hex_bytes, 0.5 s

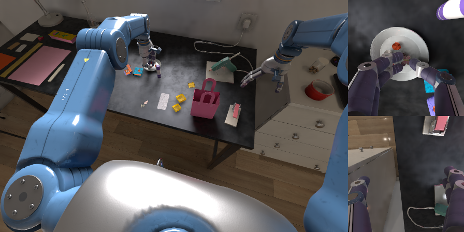R 382 497 429, 0 100 0, -96 0 28, 126, tips 0 -75 146, 12 74 147, -12 74 147. L -140 571 654, 2 100 9, -38 9 -92, 10, tips 0 14 145, 12 -13 147, -12 -13 147. Camera 1343, 0 87 49, 100 1 0

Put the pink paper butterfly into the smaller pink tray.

8008008008008008000008008008008008008008008008007FC803808800800800FFD8007A28008008667F78008657F8
